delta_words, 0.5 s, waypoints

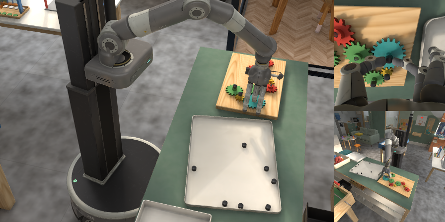R 416 1293 1515, -1 100 -4, -33 -4 -94, 14, tips 0 -20 157, 30 107 170, 0 17 160, -30 106 170. Base. Camera 1350, 0 67 74, 100 0 0

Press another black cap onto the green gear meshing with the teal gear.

R left 3 up 19 near 3 tipaway 0 open 4t500498501i500515489m500501500r500516488 B500500500
